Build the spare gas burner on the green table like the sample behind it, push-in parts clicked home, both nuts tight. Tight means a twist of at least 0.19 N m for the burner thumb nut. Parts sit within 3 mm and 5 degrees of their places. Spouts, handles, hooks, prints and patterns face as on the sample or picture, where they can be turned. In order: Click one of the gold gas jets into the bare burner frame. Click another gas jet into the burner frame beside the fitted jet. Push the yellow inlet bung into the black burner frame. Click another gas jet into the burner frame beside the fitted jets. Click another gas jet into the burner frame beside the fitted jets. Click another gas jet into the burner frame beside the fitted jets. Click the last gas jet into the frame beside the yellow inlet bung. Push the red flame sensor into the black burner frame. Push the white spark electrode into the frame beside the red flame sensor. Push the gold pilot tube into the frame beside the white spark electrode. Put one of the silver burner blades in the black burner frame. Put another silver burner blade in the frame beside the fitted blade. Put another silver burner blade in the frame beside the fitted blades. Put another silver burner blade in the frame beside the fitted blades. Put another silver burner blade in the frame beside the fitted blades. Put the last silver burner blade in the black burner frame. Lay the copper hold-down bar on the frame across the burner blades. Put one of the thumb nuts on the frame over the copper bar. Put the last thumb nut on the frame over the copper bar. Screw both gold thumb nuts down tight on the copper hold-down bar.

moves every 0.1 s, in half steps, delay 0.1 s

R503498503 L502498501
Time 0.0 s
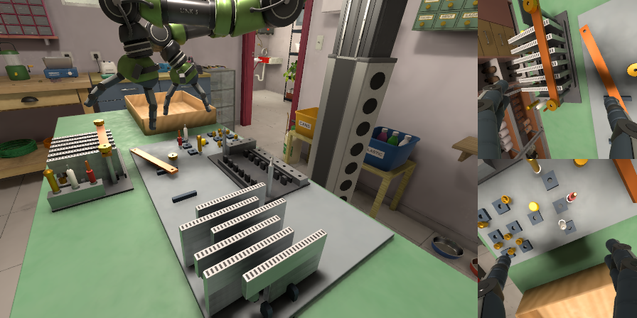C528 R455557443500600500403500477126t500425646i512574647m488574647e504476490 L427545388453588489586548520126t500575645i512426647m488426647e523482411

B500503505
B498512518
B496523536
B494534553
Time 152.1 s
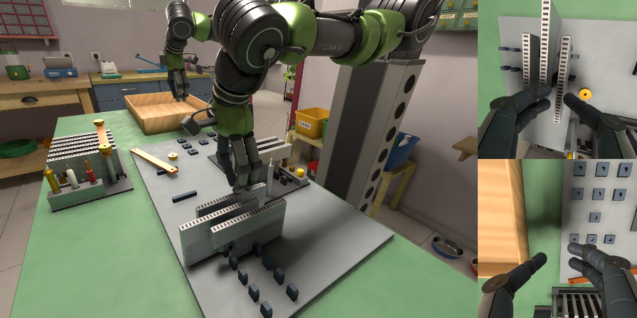C528 R447547451500600500562500422028t500477645i512522646m488523647e533502479 L500559333512598482448521583016t500517646i512484646m488484647e576493374

hold
hold
L502510501
L503518503
L505526503
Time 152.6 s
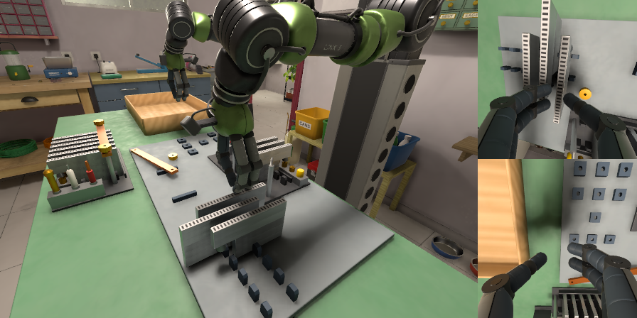C528 R447547451500600500562500422028t500477645i512522646m488523647e533502479 L500559333511598482448521583016t500517646i512484646m488484647e576493374

L503524503
L502520501
L502512500
L502506500
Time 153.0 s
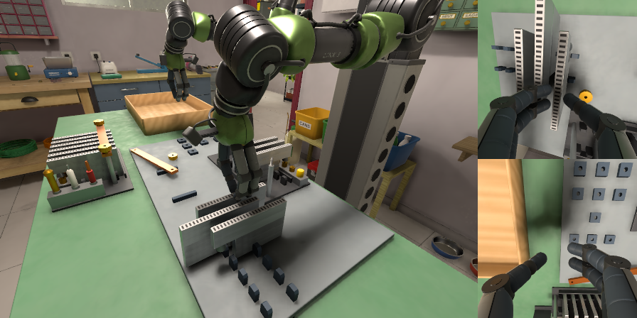C528 R447547451500600500562500422028t500477645i512522646m488523647e533502479 L500563334512598482448521583016t500517646i512484646m488484647e576493374

hold
hold
hold
hold
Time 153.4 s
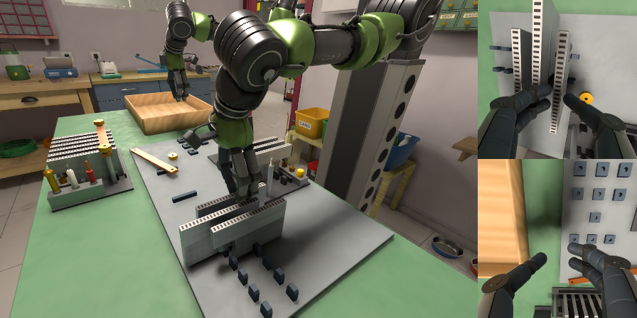C528 R447547451500600500562500422028t500477645i512522646m488523647e533502479 L500564333512598482448521583016t500517646i512484646m488484647e576493374

Lt500495500i500503501m500504500
Lt500494500i500504501m500505500
Lt500494500i500505500m500505500
Lt500499500i500506500m500501500
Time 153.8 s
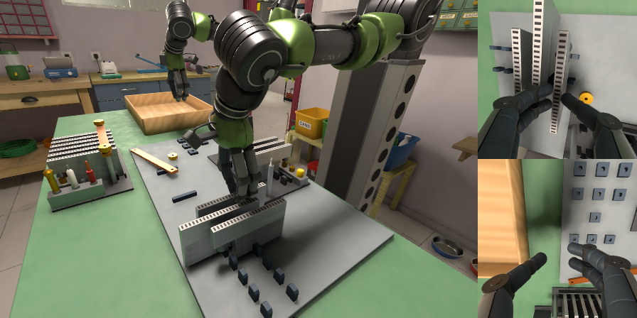C528 R447547451500600500562500422028t500477645i512522646m488523647e533502479 L500564333511598482448521583010t500513646i512486647m488486647e576493374

Lt500496498i500504499m500503499
Lt500490495i500507497m500507497
Lt500484492i500510495m500511495
Lt500484493i500511495m500512495
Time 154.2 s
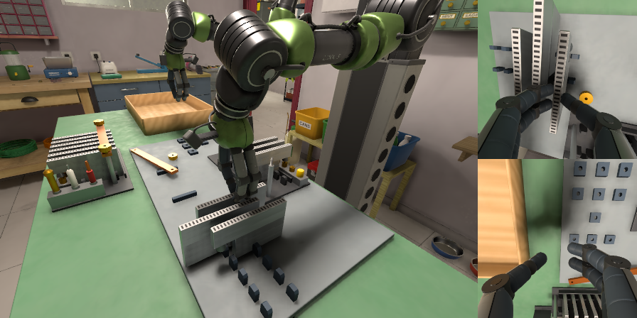C528 R447547451500600500562500422028t500477645i512522646m488523647e533502479 L500564333512598482448521583008t500512645i512488647m488487647e576493374

L502496501
L502482501i500512495
L503464503500502502500
L506440509500514502500
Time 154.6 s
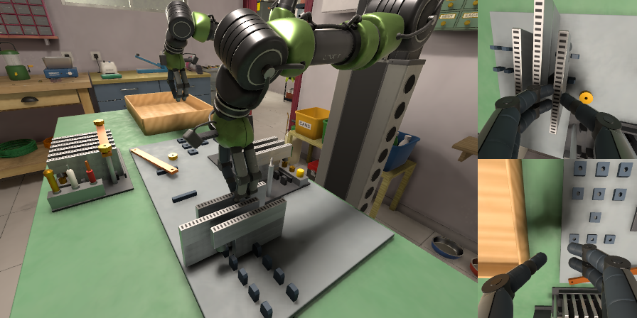C528 R447547451500600500562500422028t500477645i512522646m488523647e533502479 L500563333511598482448521583007t500511645i512488647m488488646e576493374

L513424517500528500500
L520426528498552500500
L526438537497570503500
L529452542489580513500
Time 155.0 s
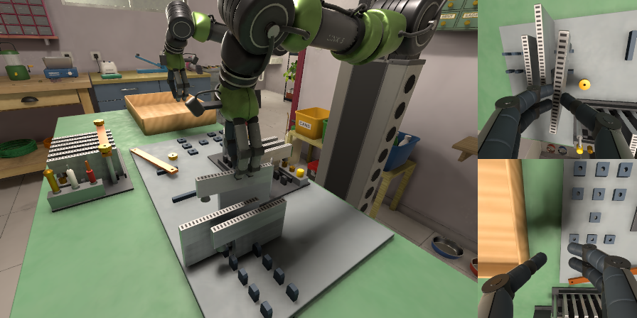C528 R447547451500600500562500422028t500477645i512522646m488523647e533502479 L502552336507598480464521591007t500511645i512488647m488488646e578495376

L532464543479580522500
L531472542471578530500
L531478540467578531500
L527480534464580528500
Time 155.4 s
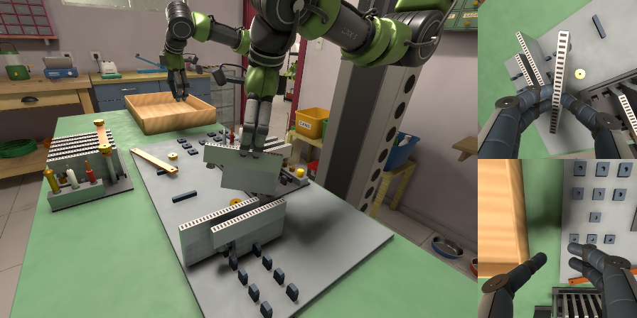C528 R447547451500600500562500422028t500477645i512522646m488523647e533502479 L506546343482594470506531595007t500511645i512488647m488488646e588500383

L524482531462582522500
L522486529462584514500
L521488528461586510500
L519488526464586503500
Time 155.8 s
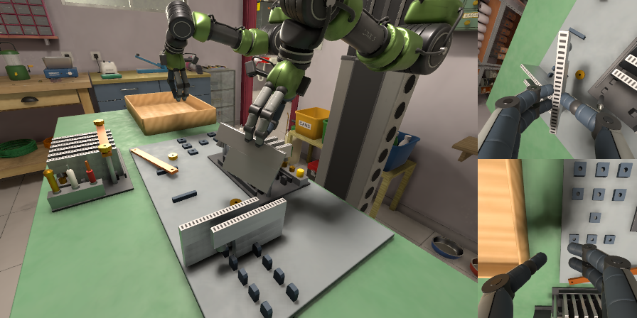C528 R447547451500600500562500422028t500477645i512522646m488523647e533502479 L509543348455583467542552574007t500511645i512488647m488488646e601505391

L519488524463586499500
L519488524466586494500
L519490524466586490500
L518488522468586488500
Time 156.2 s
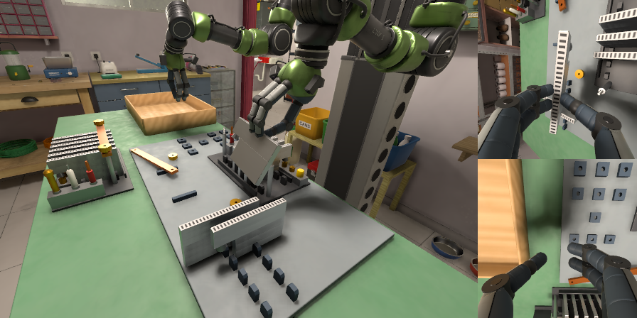C528 R447547451500600500562500422028t500477645i512522646m488523647e533502479 L512541352441577477570564533007t500511645i512488647m488488646e608507396

L518490522469586483500
L517490525470586479500
L517492525471586474500
L517492527474586472500
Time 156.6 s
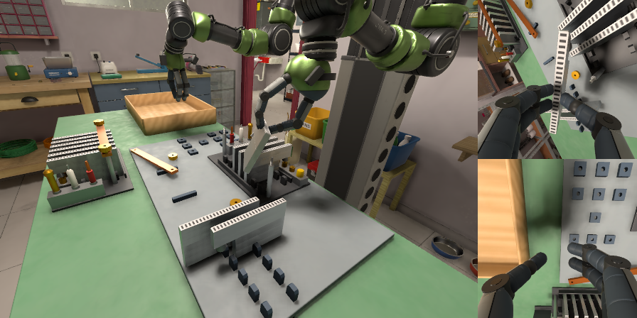C528 R447547451500600500562500422028t500477645i512522646m488523647e533502479 L515540356440580493580558483007t500511645i512488647m488488646e611507397

L518494529478586469500
L518498530481584466500
L519508534484584461500
L520526538489578457500
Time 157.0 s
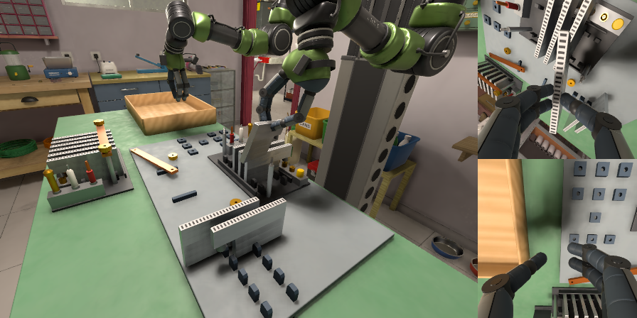C528 R447547451500600500562500422028t500477645i512522646m488523647e533502479 L518539361456590508569539438007t500511645i512488647m488488646e608507397

L520548538496570453500
L516568531501546456500
L511576520505522464500
L506556509
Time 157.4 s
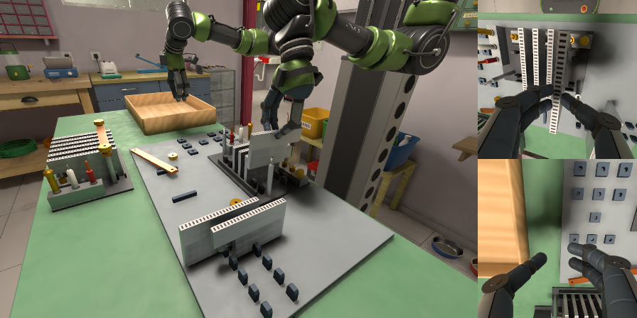C528 R447547451500600500562500422028t500477645i512522646m488523647e533502479 L521548367485598516549521415007t500511645i512488647m488488646e603506396

L505530503501500489500
hold
hold
hold
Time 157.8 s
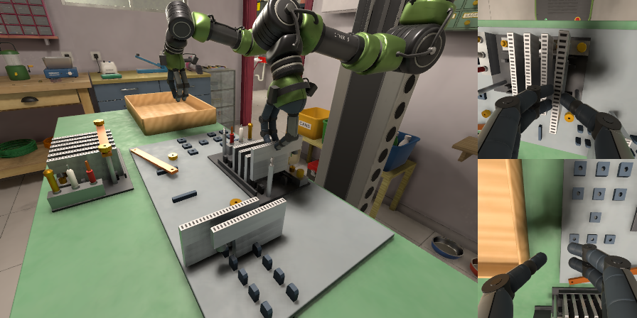C528 R447547451500600500562500422028t500477645i512522646m488523647e533502479 L522554367493598517550519415007t500511645i512488647m488488646e600505395

hold
L500500500502496500500
L500506500503492495500
L500510500502490493500
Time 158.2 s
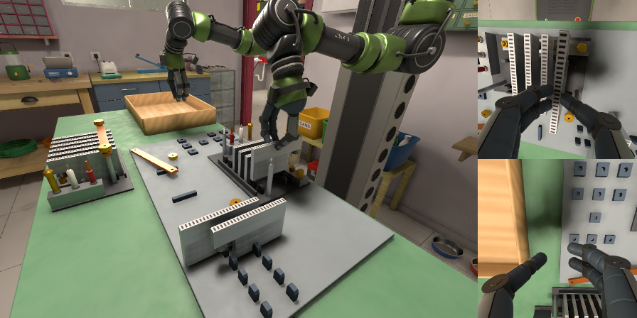C528 R447547451500600500562500422028t500477645i512522646m488523647e533502479 L522554367493598518550519416007t500511645i512488647m488488646e600505395

L502512500
L502512500
L502512501t500486494m500512495
L502512501
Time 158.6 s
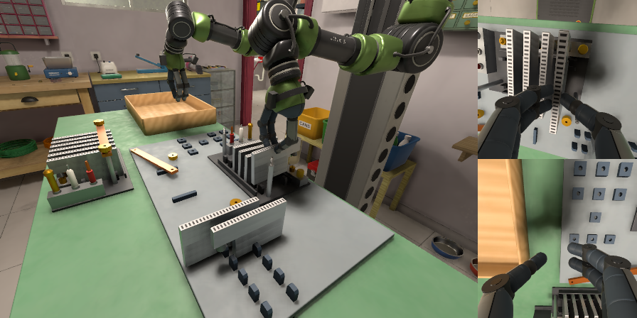C528 R447547451500600500562500422028t500477645i512522646m488523647e533502479 L522557367495598518554518418007t500511645i512488647m488488646e598505395

L502512501
L500512500
L497508497
L495506495500500502500
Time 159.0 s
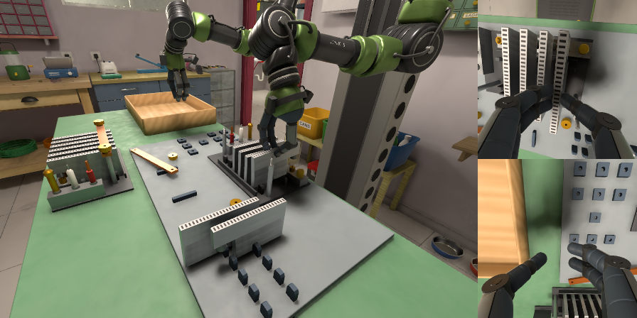C528 R447547451500600500562500422028t500477645i512522646m488523647e533502479 L522559367495598518554518418007t500511645i512488647m488488646e598505395

L498506499499500504500
L502510501497500505500
L507512504496500507500
L510510506496500507500
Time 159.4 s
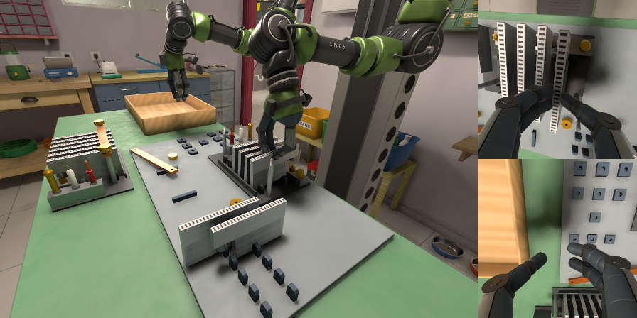C528 R447547451500600500562500422028t500477645i512522646m488523647e533502479 L521560367493598518554518418007t500511645i512488647m488488646e598505395

L510510506496500507500
L510508506496500507500
L507508504
hold
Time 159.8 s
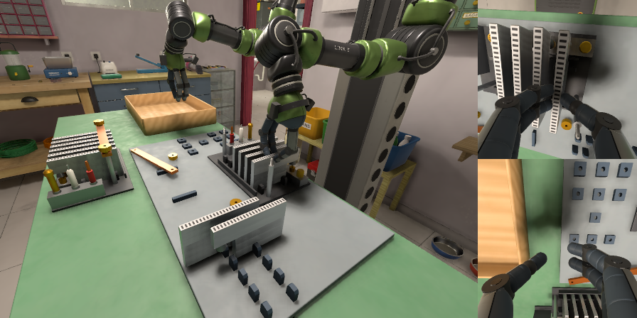C528 R447547451500600500562500422028t500477645i512522646m488523647e533502479 L522562368489598515553519417007t500511645i512488647m488488646e602506396

L504500501
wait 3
Lt500491497i500508497m500508497
Lt500498499i500502499m500502499
Lt500501500i500499500m500499500
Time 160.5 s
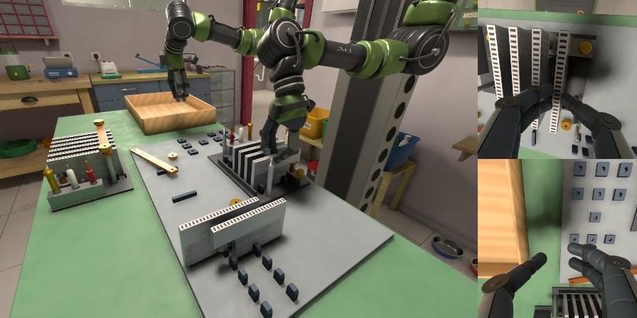C528 R447547451500600500562500422028t500477645i512522646m488523647e533502479 L523562368489598515553519417008t500512646i512487647m488487646e603506396

Lt500502500i500498500m500498500
Lt500503500i500497500m500497500
hold
Li500498500
Lm500500499
Lm500501500
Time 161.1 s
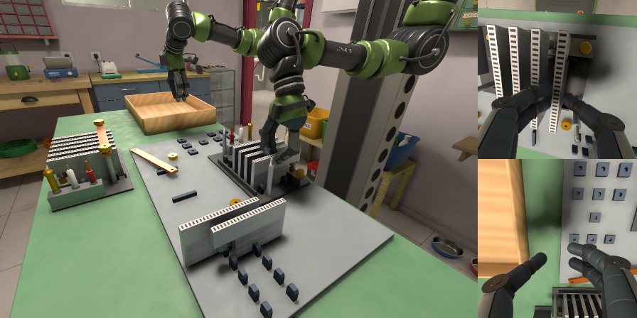C528 R447547451500600500562500422028t500477645i512522646m488523647e533502479 L523563368489598515553519417014t500516646i512484647m488484647e603506396

hold
L502496501
L502490501
L500480498
L497460488
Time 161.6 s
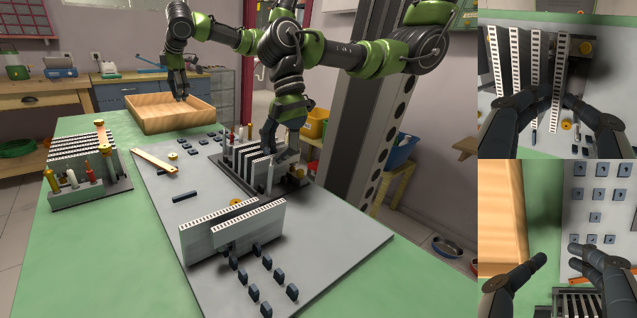C528 R447547451500600500562500422028t500477645i512522646m488523647e533502479 L523562368489598515553519417014t500516646i512484647m488485647e603506396

L493448471t500501500m500499500
L484448438
L476460407502500500500t500501500
L469476386t500501500
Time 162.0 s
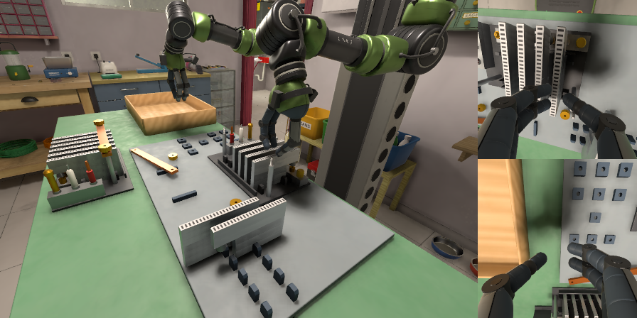C528 R447547451500600500562500422028t500477645i512522646m488523647e533502479 L521555364488598515553519417015t500516646i512484647m488484647e601505395

L467490378
L466500376502502500500
L468504376
L469510378
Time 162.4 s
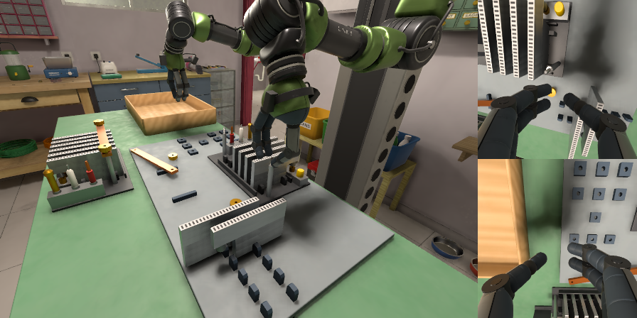C528 R447547451500600500562500422028t500477645i512522646m488523647e533502479 L514553341489598517553520417016t500517646i512484647m488484647e587500384

L471516386500500502500
L476528407
L483532432
L493526463
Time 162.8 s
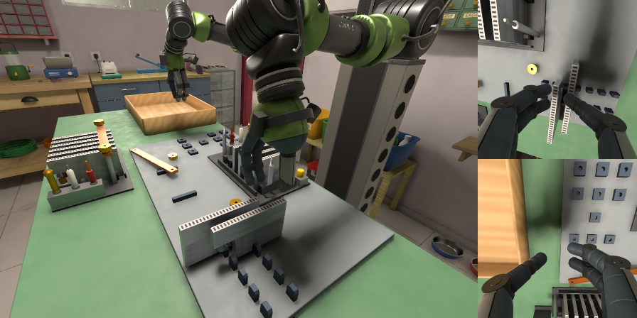C528 R447547451500600500562500422028t500477645i512522646m488523647e533502479 L509556323489598518552521417016t500517646i512484647m488484647e578494374

hold
hold
hold
L501498504500500500500
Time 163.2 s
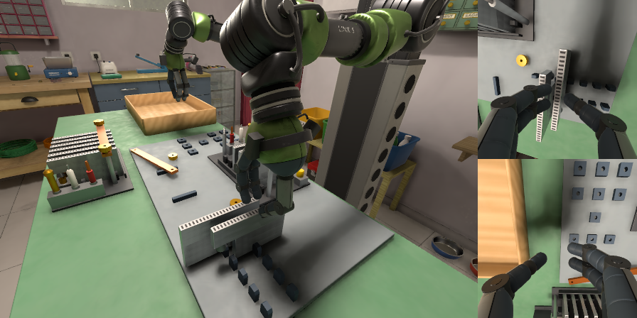C528 R447547451500600500562500422028t500477645i512522646m488523647e533502479 L508559320489598518552521417016t500517646i512484647m488484647e577493373

L500498502
hold
hold
hold
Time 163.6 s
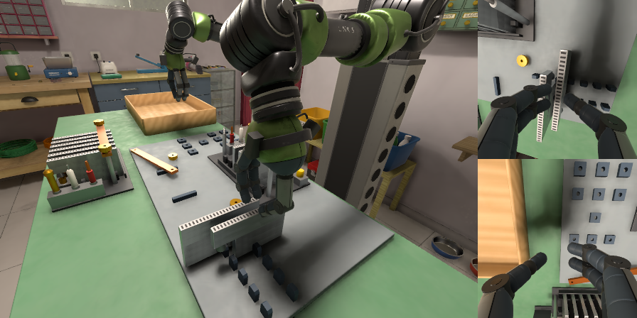C528 R447547451500600500562500422028t500477645i512522646m488523647e533502479 L508559320489598518552521417016t500517646i512484647m488484647e577493373

hold
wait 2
L503506503500502500500
L503516503500504500500
L503524505
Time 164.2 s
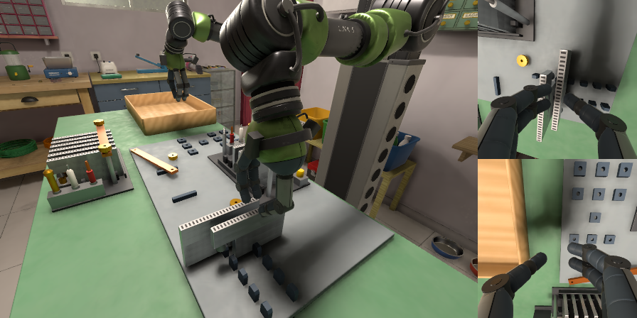C528 R447547451500600500562500422028t500477645i512522646m488523647e533502479 L508559320489598518552521417016t500517646i512484647m488484647e577493373

L503524503
L502520501
L500512500
L500506500
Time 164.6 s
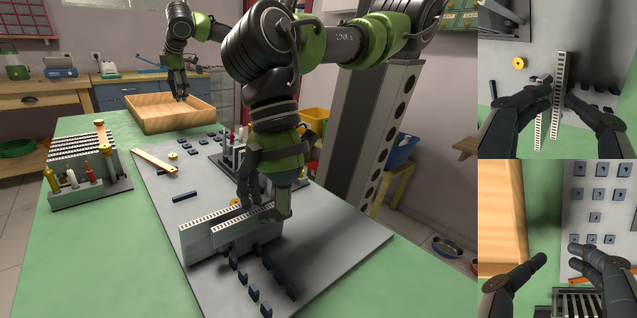C528 R447547451500600500562500422028t500477645i512522646m488523647e533502479 L508563320489598518551521416016t500517646i512484647m488484647e577493373

L502502501
hold
hold
hold
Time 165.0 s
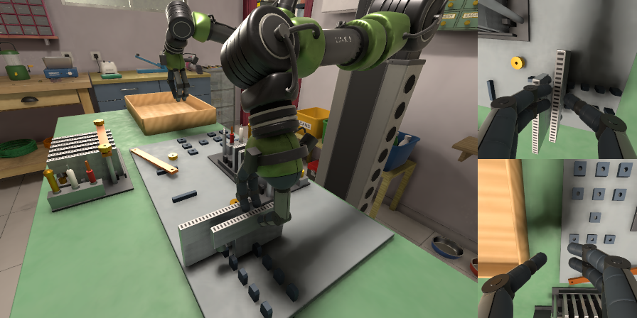C528 R447547451500600500562500422028t500477645i512522646m488522647e533502479 L508564320489598518551521417016t500517646i512484647m488484647e577493373

hold
hold
Lt500495500i500505500m500505500
hold
Lt500495500i500505500m500505500
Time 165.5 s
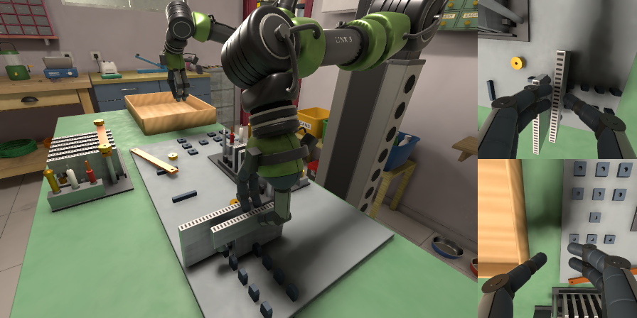C528 R447547451500600500562500422028t500477645i512522646m488523647e533502479 L508564320489598518551521417011t500514646i512487647m488487647e577493373

Lt500499500m500502500
Lt500494497i500505498m500504498
Lt500488494i500509496m500508496
Lt500484493i500512495m500511495
Lt500486493
L500488502t500486494m500511496
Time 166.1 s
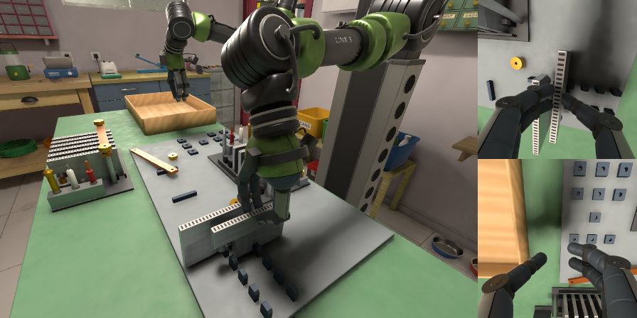C528 R447547451500600500562500422028t500477645i512522646m488523647e533502479 L508564320489598518551521417007t500512645i512488647m488488646e577493373

L502472501
L502444501
L502410501
L501388510500492500500
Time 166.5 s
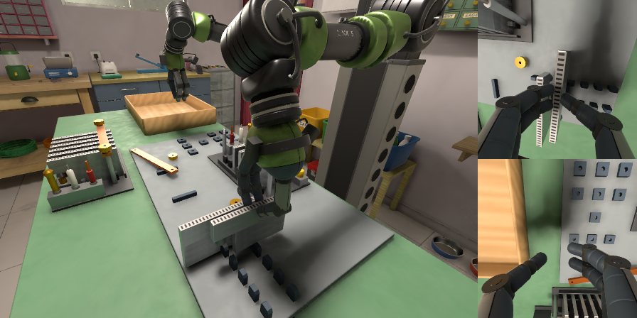C528 R447547451500600500562500422028t500477645i512522646m488523647e533502479 L508559320489598518551521416007t500512645i512488647m488488646e577493373

L501384527500480500500
L502406549498464507500
L502438574492446518500
L503468586490434534500
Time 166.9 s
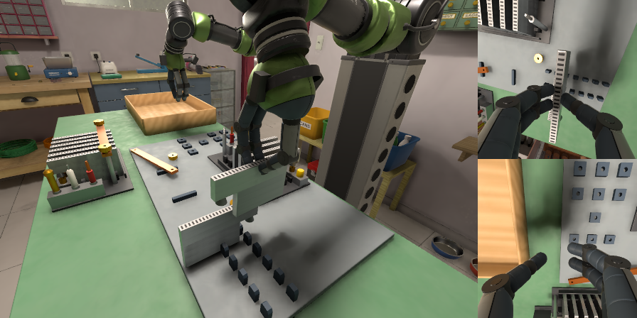C528 R447547451500600500562500422028t500477645i512522646m488523647e533502479 L508541325485598515561521424007t500512645i512488647m488488646e578494375

L504484590489428544500
L506492581494426551500
L504496573501424551500
L504498563510422549500
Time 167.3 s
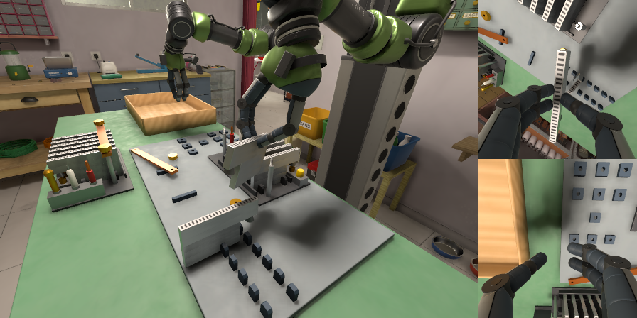C528 R447547451500600500562500422028t500477645i512522646m488523647e533502479 L508538339458591498580536452007t500512645i512488647m488488646e590502386

L501498560517420543500
L502496555523418540500
L501496553527418534500
L501496551530418529500
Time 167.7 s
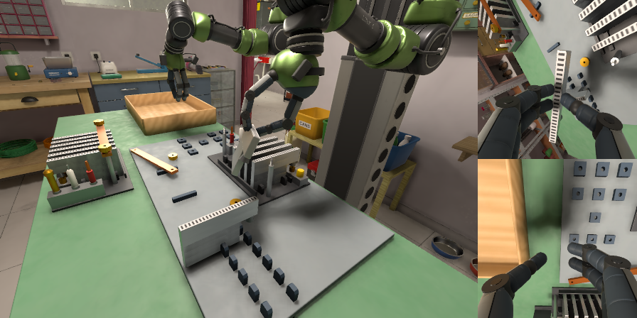C528 R447547451500600500562500422028t500477645i512522646m488523647e533502479 L507538348441579481580559495007t500512645i512488647m488488646e602505393

L501496551535418524500
L500496549538418519500
L500496549541418514500
L498494548544418509500
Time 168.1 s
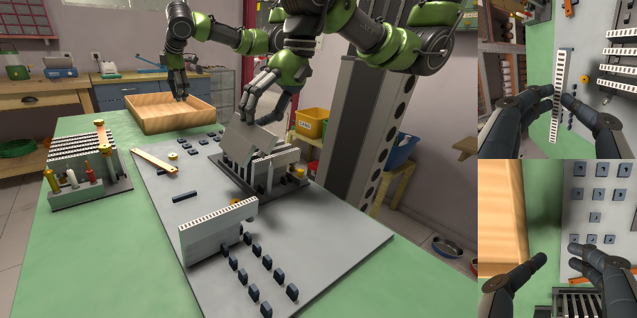C528 R447547451500600500562500422028t500477645i512522646m488523647e533502479 L507537357443576468562565543007t500512645i512488647m488488646e606506396

L496494549544418503500
L496492550547418496500
L497492552547420490500
L496492557546422484500
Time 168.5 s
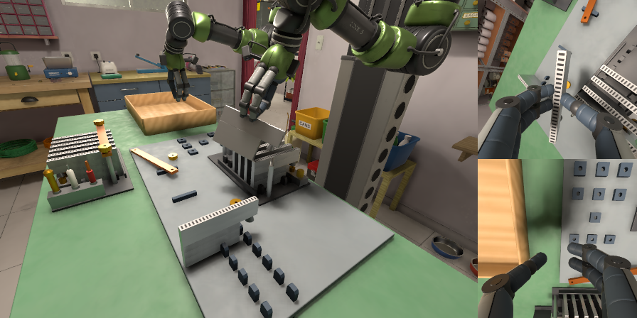C528 R447547451500600500562500422028t500477645i512522646m488523647e533502479 L507537365458584465531549581007t500512645i512488647m488488646e604506396

L495494559545424476500
L494492564542424469500
L493492570537424460500
L494494580531424459500
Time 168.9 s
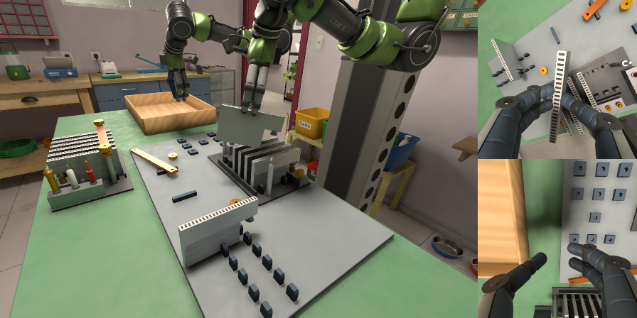C528 R447547451500600500562500422028t500477645i512522646m488523647e533502479 L506536375486596475496525597007t500512645i512488647m488488646e596504394

L495500586523422467500
L496522582513430478500t500487495i500512495m500512495
L500556566507444488500
L503584543503464495500
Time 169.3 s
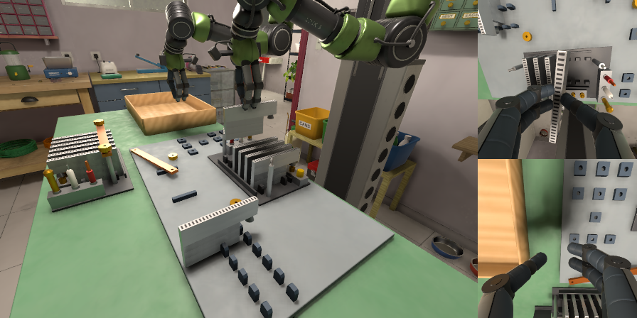C528 R446547451500600500562500422028t500477645i512522646m488523647e533502479 L505538389513598487459518589007t500512645i512488647m488488646e588502395

L503596520
L503578505
L502546500
hold
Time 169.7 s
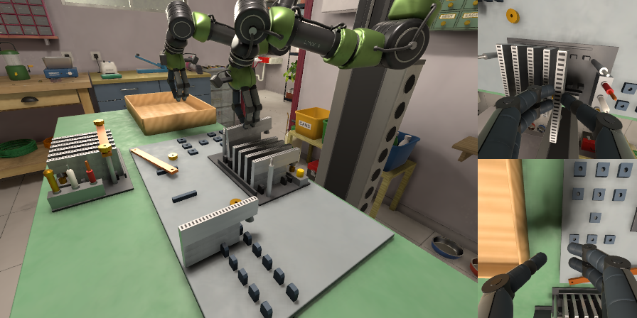C528 R447547451500600500562500422028t500477645i512522646m488523647e533502479 L506552393516598489449518584007t500512645i512489646m488489646e591503396

hold
L502498501500500502500
hold
hold
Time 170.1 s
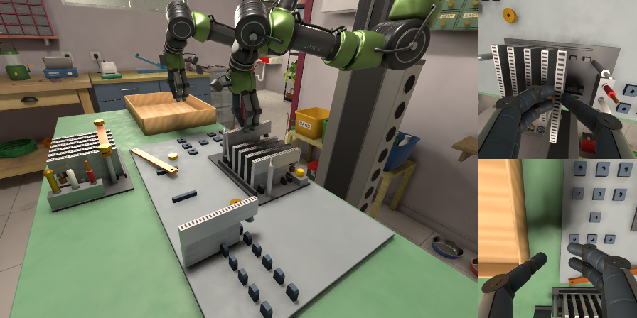C528 R447547451500600500562500422028t500477645i512522646m488523647e533502479 L506554393515598489449517584007t500512645i512489646m488489646e592503397

L504502499500500502500
L504504499
L504508499
L502510501500500502500
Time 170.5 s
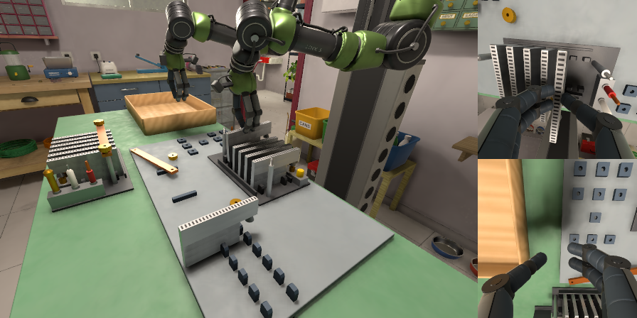C528 R447547451500600500562500422028t500477645i512522646m488523647e533502479 L506554393514598489449517584007t500512645i512489646m488489646e592503397

L502512501
L502512501
L502512500
L502512500
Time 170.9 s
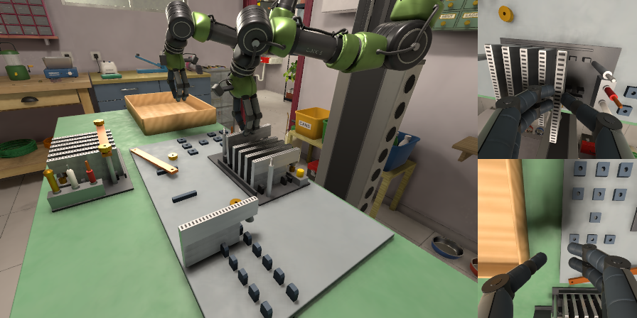C528 R447547451500600500562500422028t500477645i512522646m488523647e533502479 L506556393514599490449516584007t500512645i512489646m488489646e593504397

L498510499
L495508497
L497506497499500502500
L502508500497500505500
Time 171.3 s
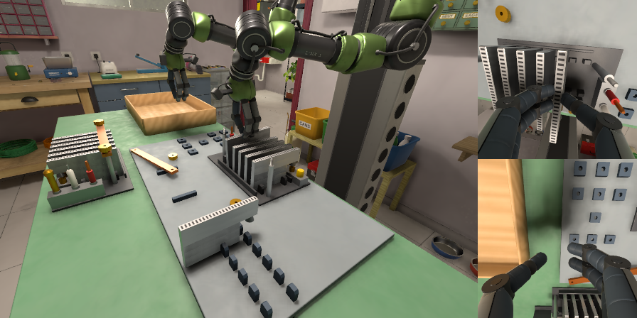C528 R447547451500600500562500422028t500477645i512522646m488523647e533502479 L505558393514599490449516584007t500512645i512489646m488489646e592503396

L507510502495500505500
L509510504496500507500
L510510506
L510510506496500507500
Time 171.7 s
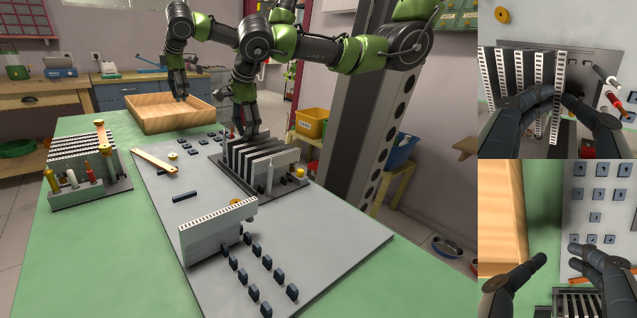C528 R447547451500600500562500422028t500477645i512522646m488523647e533502479 L506560393511599488448516584007t500512645i512489646m488489646e594504397

L510508506
hold
hold
hold
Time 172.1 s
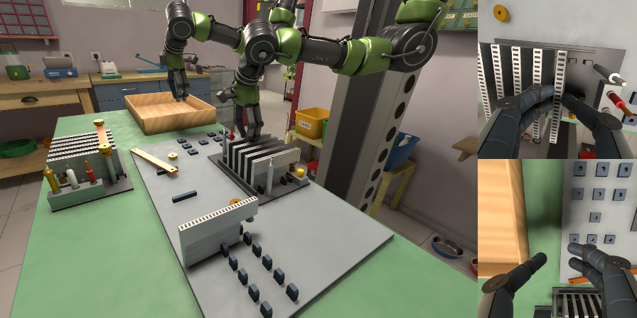C528 R447547451500600500562500422028t500477645i512522646m488523647e533502479 L507562393508599486448516584007t500512645i512489646m488489646e597505398

hold
hold
hold
L502500500
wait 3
Rt500498501i500501501m500501501
Rt500488503i500511503m500511503
Rt500473504i500527504m500529504
